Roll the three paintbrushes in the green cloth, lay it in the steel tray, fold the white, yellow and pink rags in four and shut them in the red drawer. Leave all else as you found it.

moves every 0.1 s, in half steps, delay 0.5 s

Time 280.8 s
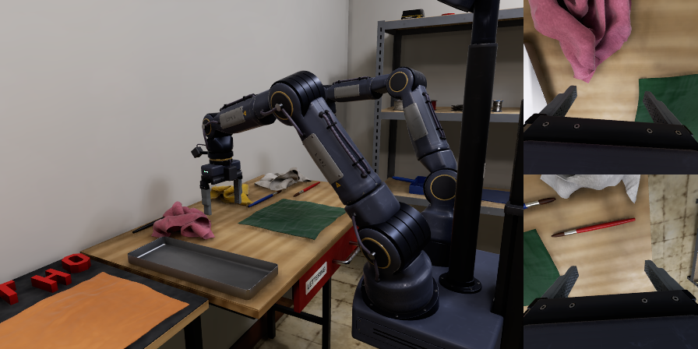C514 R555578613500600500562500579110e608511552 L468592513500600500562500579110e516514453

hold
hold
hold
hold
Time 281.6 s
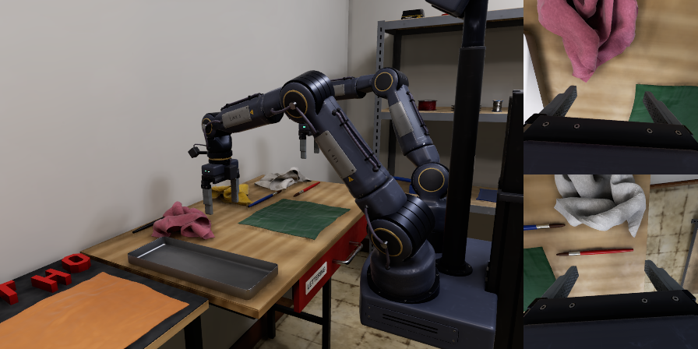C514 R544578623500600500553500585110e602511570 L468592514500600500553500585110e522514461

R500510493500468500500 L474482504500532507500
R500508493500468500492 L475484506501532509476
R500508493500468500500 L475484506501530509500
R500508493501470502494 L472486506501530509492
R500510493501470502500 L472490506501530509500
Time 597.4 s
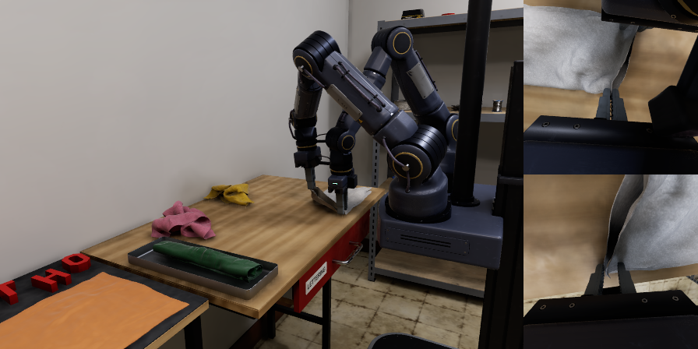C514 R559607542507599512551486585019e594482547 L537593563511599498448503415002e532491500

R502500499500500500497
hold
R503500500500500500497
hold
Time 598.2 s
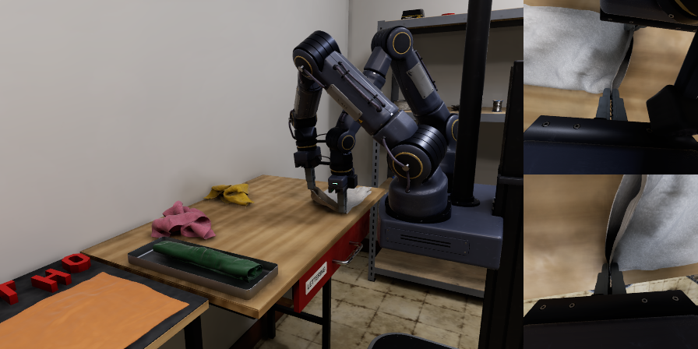C514 R559607542507599512551486585003e594482547 L537593563511599498448503415002e532491500

hold
hold
hold
hold
R505480506497500502500
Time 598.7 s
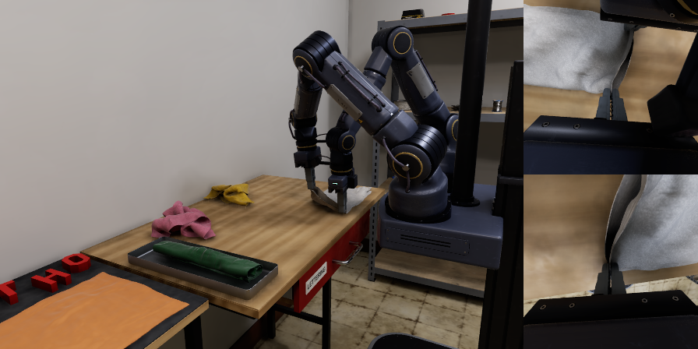C514 R559607543507599512551486585003e594482547 L537593563511599498448503415002e532491500

R508460511494500505500
R512454516492500506500
R514458519492500506500 L503498500
R515462521492500503500 L505496504498500501500
R518464524492500503500 L507490510495500504500
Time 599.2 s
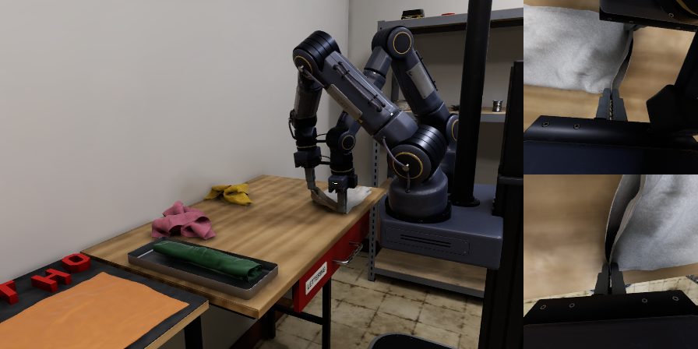C514 R559607543507599512551486585003e594482547 L537593563511599498448503415002e532491500

R520464530494500505500 L512484516494500505500
R522466534494500505500 L518478524495500504500
R524470537492500506500 L521472529495500504500
R523474535494500505500 L521470532495500504500
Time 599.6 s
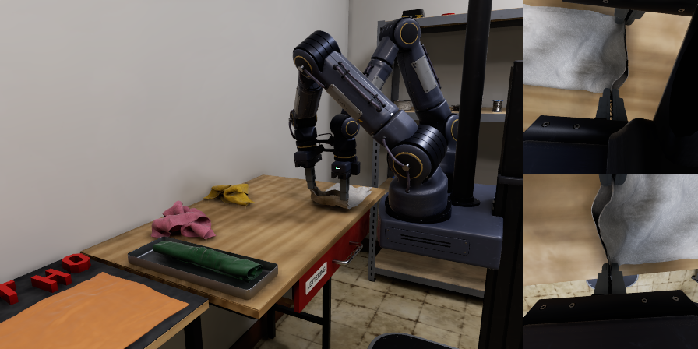C514 R562598546503600506551494586003e602476555 L538593563511599497448503415002e532491500

R515484521497500502500 L514480519
L506494505
hold
hold
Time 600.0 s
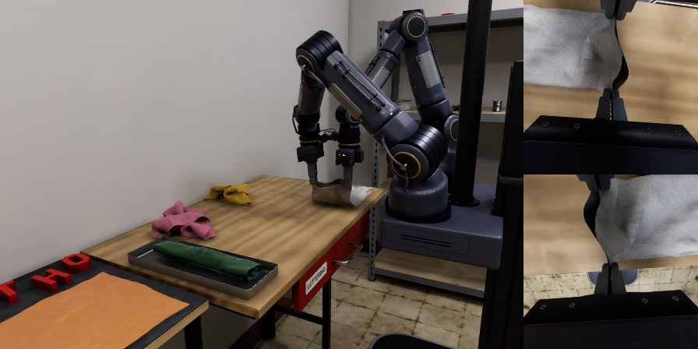C514 R566590554499600499551501586003e614470568 L541589568508599493448498415002e535490505

hold
hold
R514482519496500501500 L512480521498500501500
R524464540494500502500 L525462541498500504500
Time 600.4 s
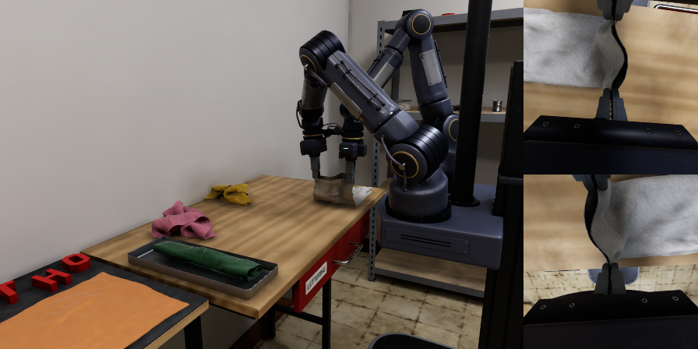C514 R568588557498600497551503586003e618469571 L542586571507599492448496415002e537490507

R531462549494500505500 L535460551496500505500
R530472545495500504500 L532468548496500505500
R529482543497500502500 L531478549495500504500
R526490543497500502500 L530488548497500502500
R527500544495500504500 L530500548498500504500
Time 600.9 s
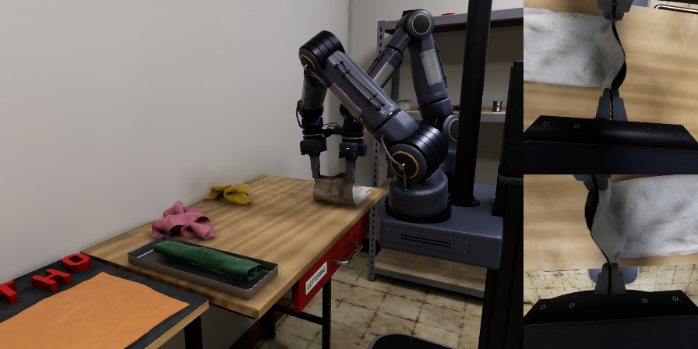C514 R570585560498600496551505586003e624468575 L544584574506599491448496415002e539490510

R527508544494500505500 L530510548496500505500
R528518542491502504500 L528520546496500505500
R526526543491502504500 L528526546496500505500
R524530540494500505500 L528530542496500505500
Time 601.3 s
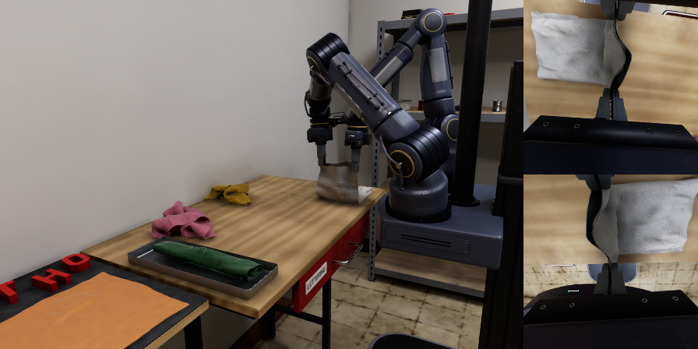C514 R575580569495600492551509586003e634467581 L550578584503599488448492415002e543491518

R523530538494500505500 L525532538496500505500
R522528534494500505500 L523532535496500505500
R521528532494500505500 L522532534
R520530530494500505500 L521534532498502504500
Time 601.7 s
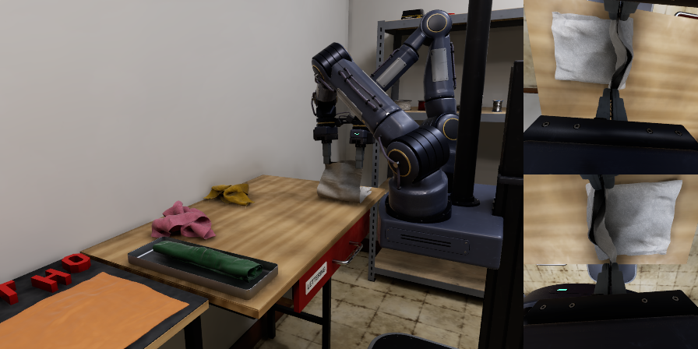C514 R581582579492599487551515585003e640468586 L556580594501599486449488415002e548496529

R518532529494500505500 L518534529498502504500
R516532525494500505500 L516534525498500504500
R514530522494500505500 L514532522498500504500
R508518511 L509520513
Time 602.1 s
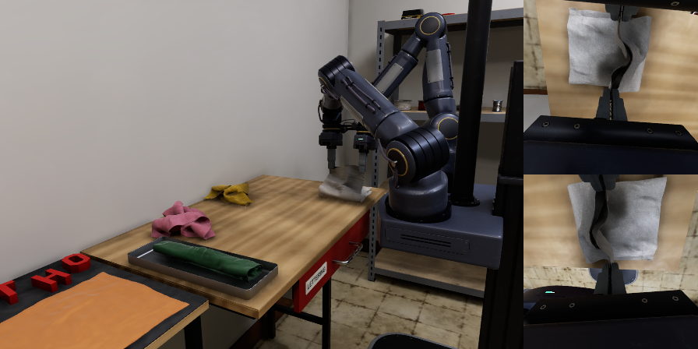C514 R586589587489598481550522584003e639469590 L562587603497598482449483416002e554504540

hold
hold
R500498497
hold
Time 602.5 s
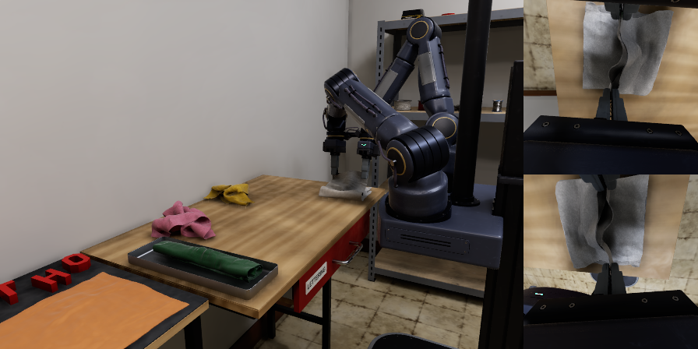C514 R590596594485596475550529582003e635472595 L566595610494598480449480416002e560513548

hold
L500500497
R499498496
hold
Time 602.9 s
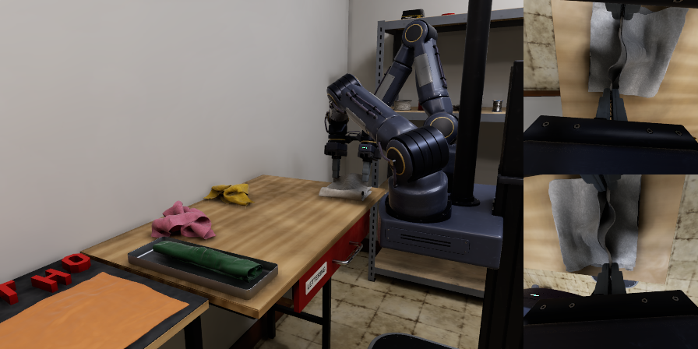C514 R591598596484595474549530582003e634473598 L567598612493598480449479416002e561516550

hold
R500498497498500501500
hold
R504504505 L504504505
R511512515498500501500 L511512515
R514516519497500502500 L516520518501500502500
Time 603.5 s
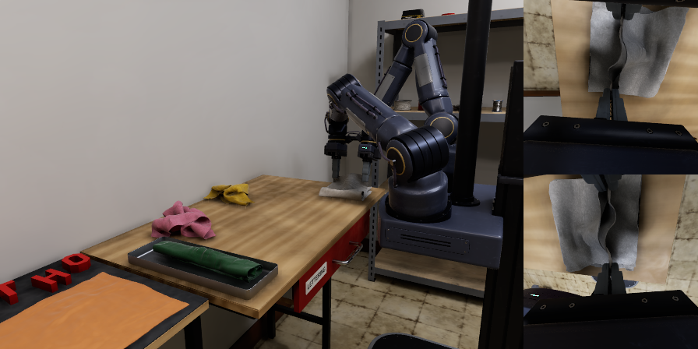C514 R591598596484595474549530582003e634473598 L567598612493598480449479416002e561516550

R516518518497500502500 L516520518502500503500
R513516515497500502500 L513518515
R509514513497500502500 L511516512
R509514509497500502500 L509514509
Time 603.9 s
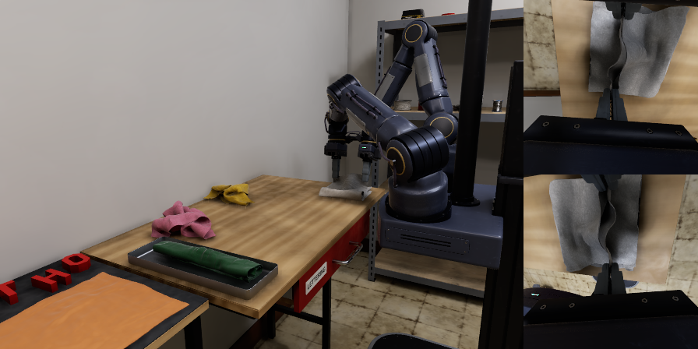C514 R591599596484595473549531581003e634473599 L567598613493598480449479416002e562517551

R506512505497500502500 L507512507
R505508504497500502500 L505508504
L503504500
hold
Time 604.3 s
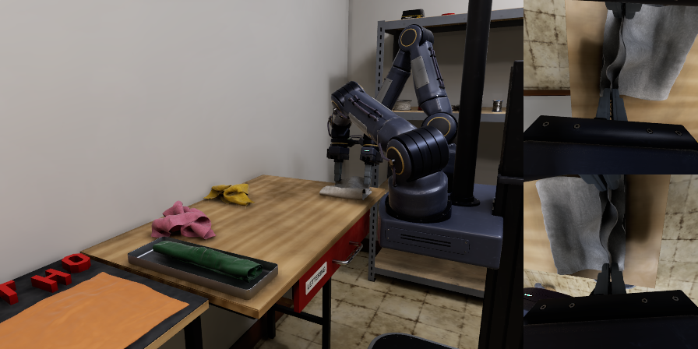C514 R594603601482594471548534580003e633476604 L570603617492598480450479416002e566522554

hold
hold
hold
hold
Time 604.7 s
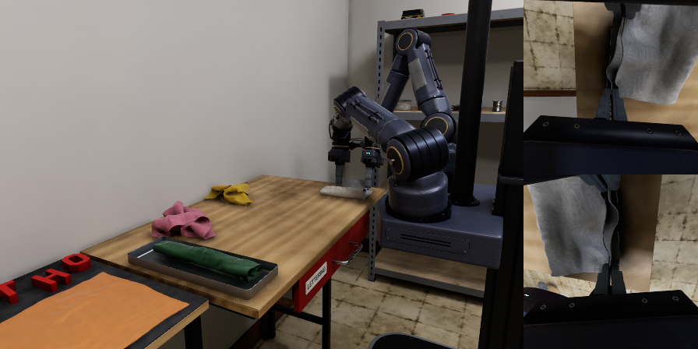C514 R595606603481593468548537580003e632478607 L571606619492598480450479416002e568526556

hold
hold
R500498497500500500519 L499498496500500500518
hold
L500500497
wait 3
R503496500502500499500 L502494499
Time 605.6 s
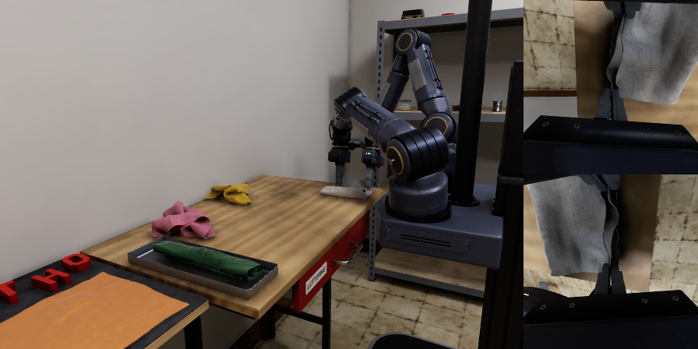C514 R595606603481593468548538579003e632478608 L571606619492598480449479416002e568526556

R504488505503500498500 L504484502502500499500
R507476510503500498500 L506474505504500499500
R509468513503500498503 L505466506506500498503
R509464513509500496500 L504462502506500495500
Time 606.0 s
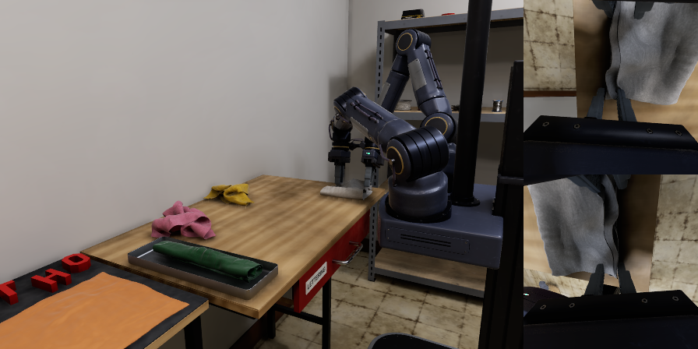C514 R595606603480593468548538579022e632478608 L571606619492598480449479416020e568526556

R506462508514500492500 L498460497508500494500
R505458504519500489500 L494458492513500493500
R505454504521498488500 L493456487513500493500
R505462504516500491500 L495462489510500493500
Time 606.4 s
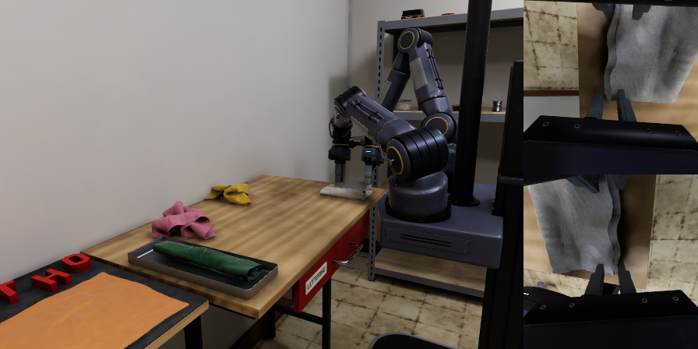C514 R596603604482593469548536580022e634477605 L572603620493598482449480416020e568525556

R503482500
R500496500502500499500 L500496497
L500500497
R500498497
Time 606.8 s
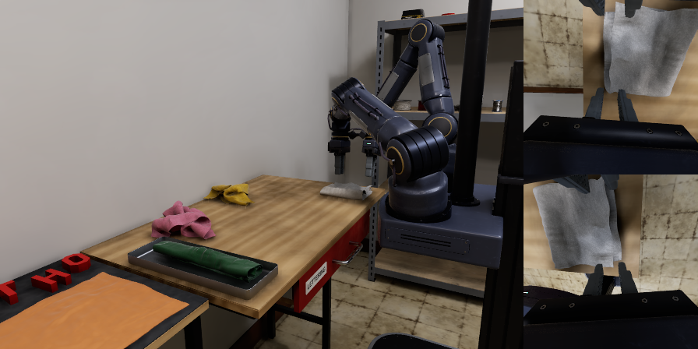C514 R598595607487597478550526583025e640472597 L572595621496599488449488415023e564517552

R492492499502496499503 L486492491501494502504
R473482507506486498500 L462480478503482500500
R459474512508478497506 L443470469503472500508
R457472512509476496500 L437468467504468502500
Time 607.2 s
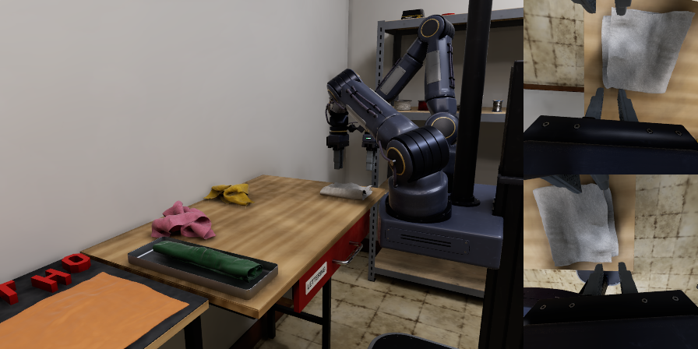C514 R598590607491598485551518584025e645470593 L571591619499600492448493415023e561513548

R455474510510478497503 L439470467504468502506
R453476510509478499500 L442472468503470500500
R453478510509476499503 L441474469503470500505
R450480509509476499500 L439476470503470500500
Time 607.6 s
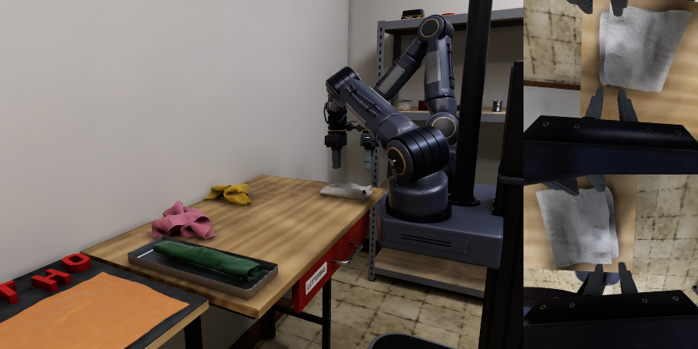C514 R595589608492599486547516587025e644470593 L567589618499600493454494412023e559510546

R449482508510478497503 L441478469503470500505
R447484509509478496500e452504495 L439480470504470502500
R446488507506478498504 L443486472504470502504
R446490507506476501500 L443488472503470500500
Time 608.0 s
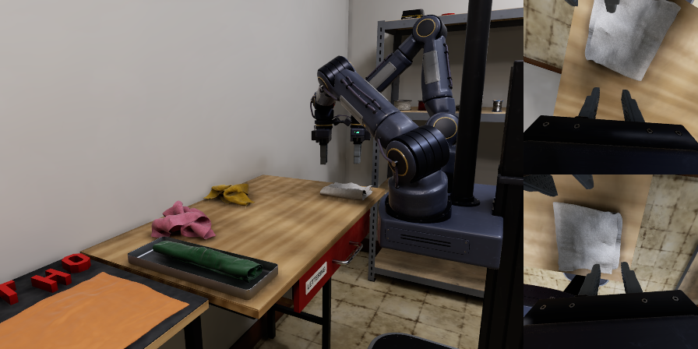C514 R585583611497600492531509595034e639470593 L554582611500600496476496403036e552503538

R443492507504474502503 L441492473503468500503
R442492505502474503500 L442494475504468502500
R439494505502474503503 L442496475504466502500
R438494500503476500500 L444496474501466502500
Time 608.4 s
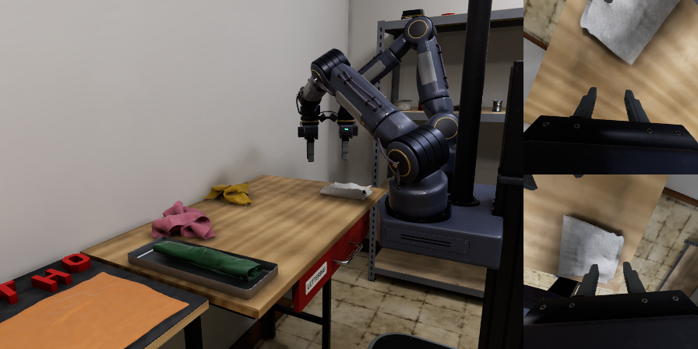C514 R574580614500600499514501599040e631471592 L540578605500600498499498400046e547499530

R436494500503476500504 L442496475501466502505
R433492499502474503500 L442496475504466502500
R432494498502474503503 L444496477504466502500
R432494498502474503500 L444496477501466502500
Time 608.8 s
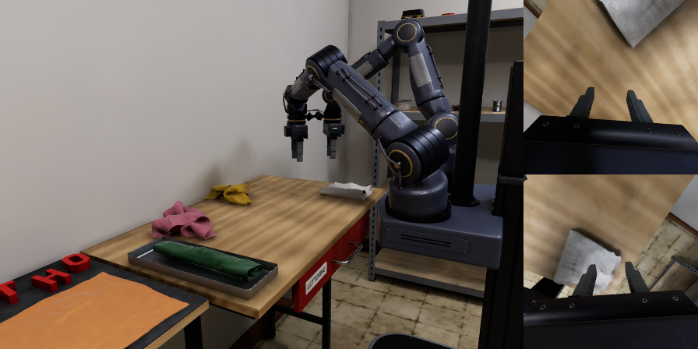C514 R561578616499600501495499600047e622473593 L527576600499600501523501403053e543497525

R428494496502474503503 L442496478501464502505
R425496495504474502500 L444498477504464502500
R426496494503476500504 L448498479504466502500
R425496492501476502500 L445498478504466502500
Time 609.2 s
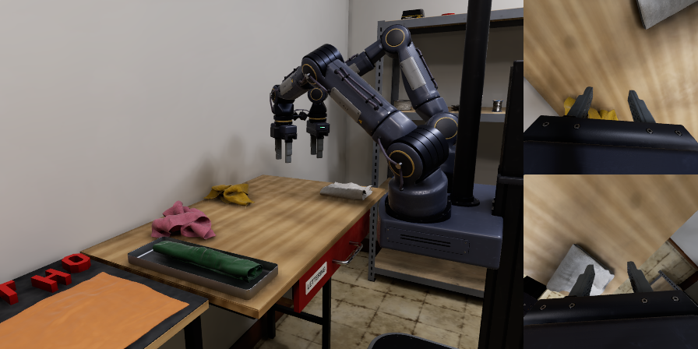C514 R547577616498600502476497597054e612477595 L514576595498600503547503412058e539496521

R423496492502474503503 L443498479501466502505
R421498490502474503500 L444498481501466502500
R419498490502476503503 L447498482504466502500
R417498491502476503500 L447496482504466502500
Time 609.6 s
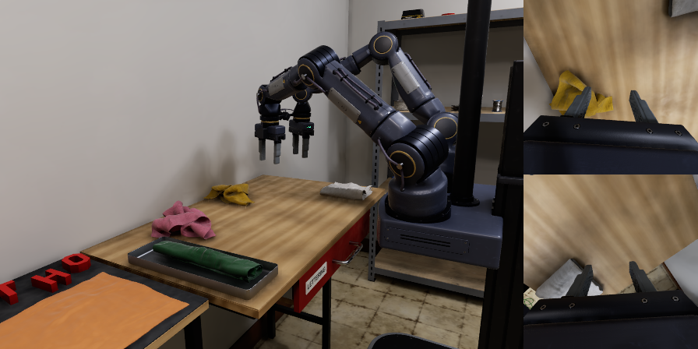C514 R531576616496600504457495590060e602483595 L502575590496600504568505427063e537497519

R437498491504480502500 L459498485501474502500
R471498494 L483500493
L499498498501498502503
hold
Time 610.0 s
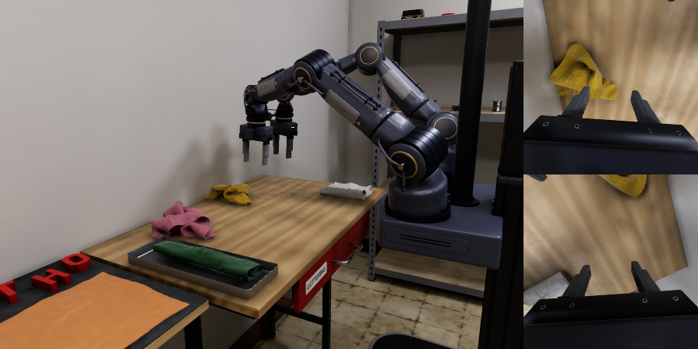C514 R512576614494600504439493579070e587495595 L488575585494600504587507451068e533501518

R503498500498500501500
L502498499
hold
hold
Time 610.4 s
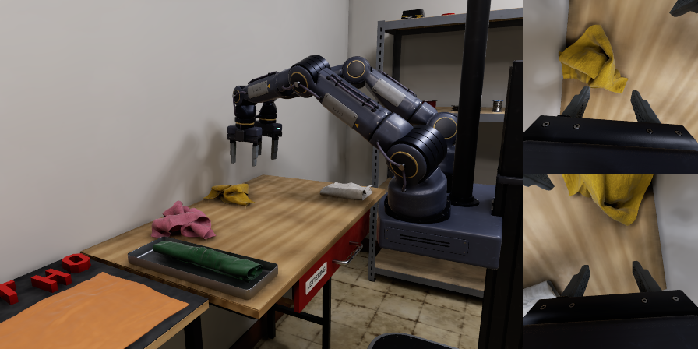C514 R500576613493600505431492572070e580501594 L481575583493600505593508464068e531503518

hold
hold
hold
R504498499 L503498500
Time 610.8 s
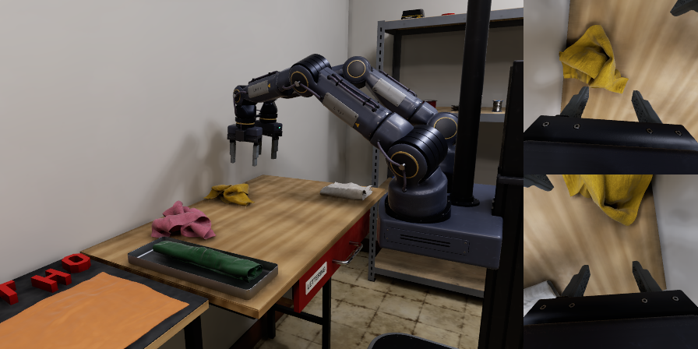C514 R501575613492600504431492572070e581501594 L481575583492600505593509464071e531502518

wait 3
R519498499497496500497 L509518491499486498493
R537496500496494501500 L514538485498474494500
R544494503494492502500 L515544484498468494500
R543494501493492500500 L514542485499468496493
R543494501493492497493 L512542486498468494500
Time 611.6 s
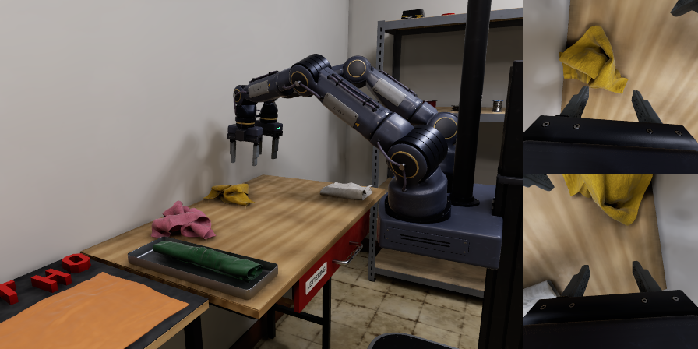C514 R501575613492600504431492572070e581501594 L481575583492600505593509464071e532502518

R542494499494492499500 L511540487498468494493
R543494501493492500495 L512540489498468494500
R546494502493492500500 L510538490499470496493
R543494501493492500497 L507536493500478497500
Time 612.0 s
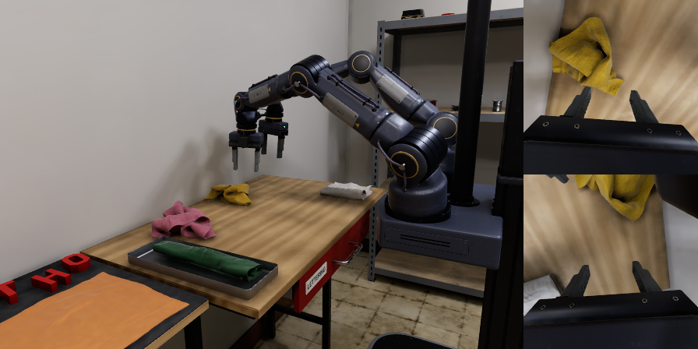C514 R507575613492600501428493569069e586496597 L483582581495600503598506479064e531503518

R543494501493492500493 L507536493500484500493
R542496499493492500500 L507534493500488500500
R539496499494494499500 L505532494500490500493
R526496498497496500500 L504530495500490500500
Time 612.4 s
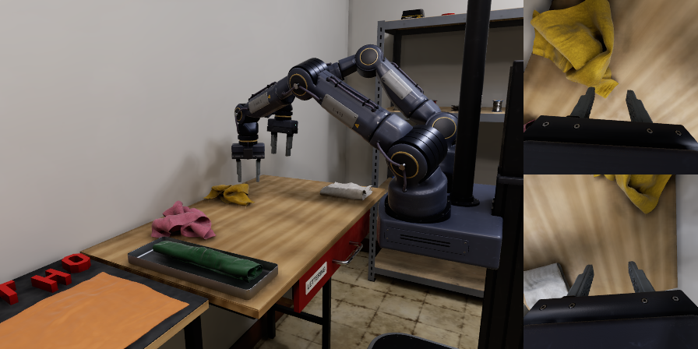C514 R516574614492600496424497565057e594491600 L485591579499600501600501504051e530505519

L503526498500490500496
L503524498
L502522499
R502498499 L502516499
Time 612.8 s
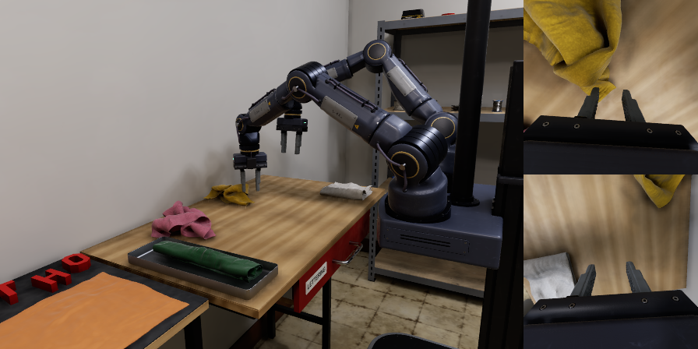C514 R526573614492599489420500560050e603487604 L486600577500600500598500519031e529508521

L502512499
hold
hold
L500500497500500500492
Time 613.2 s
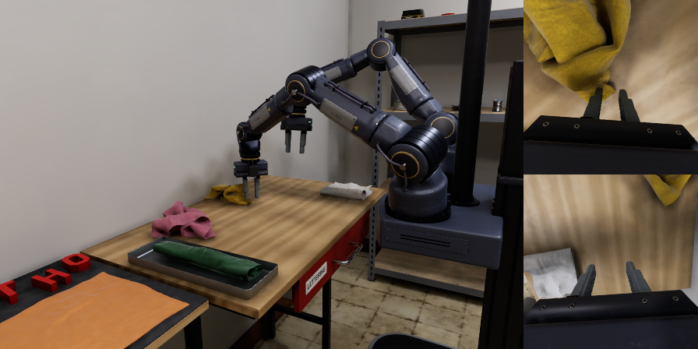C514 R528573614493599488419501559050e604486604 L487606577500600500597500524026e529510522

hold
hold
L502500499
hold
